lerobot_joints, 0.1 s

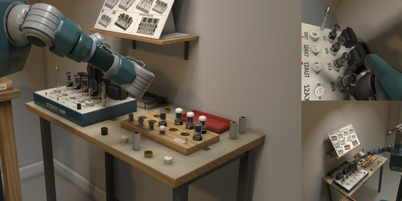R joints 47 35 -57 110 38 -73 37, 537 -24 918, 0 3 -100, 91 42 2, 19, tips 14 30 124, 25 65 125, 5 64 125, -10 43 56, -22 41 52. Torso joints 726. Base. Camera -825 -877 1361, 87 38 -31, 40 -92 1
{"j1.pos": 47.3, "j2.pos": 35.3, "j3.pos": -57.2, "j4.pos": 109.7, "j5.pos": 38.2, "j6.pos": -72.7, "j7.pos": 36.5, "grip.pos": 20, "thumb_x.pos": 14.2, "thumb_y.pos": 30.0, "thumb_z.pos": 123.9, "index_x.pos": 24.5, "index_y.pos": 64.7, "index_z.pos": 125.0, "middle_x.pos": 5.1, "middle_y.pos": 64.3, "middle_z.pos": 124.6, "ring_x.pos": -10.4, "ring_y.pos": 42.9, "ring_z.pos": 56.1, "little_x.pos": -21.6, "little_y.pos": 40.6, "little_z.pos": 51.5, "t1.pos": 726.4, "forward.pos": 0.0, "left.pos": 0.0, "turn_left.pos": 0.0}

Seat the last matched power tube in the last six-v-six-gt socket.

{"j1.pos": 47.3, "j2.pos": 35.3, "j3.pos": -57.4, "j4.pos": 109.6, "j5.pos": 38.4, "j6.pos": -73.1, "j7.pos": 36.5, "grip.pos": 6, "thumb_x.pos": 15.7, "thumb_y.pos": 39.5, "thumb_z.pos": 120.9, "index_x.pos": 23.0, "index_y.pos": 60.2, "index_z.pos": 124.0, "middle_x.pos": 5.2, "middle_y.pos": 59.3, "middle_z.pos": 123.1, "ring_x.pos": -10.7, "ring_y.pos": 43.2, "ring_z.pos": 55.7, "little_x.pos": -20.8, "little_y.pos": 40.2, "little_z.pos": 51.8, "t1.pos": 725.7, "forward.pos": 0.1, "left.pos": 0.1, "turn_left.pos": 0.0}
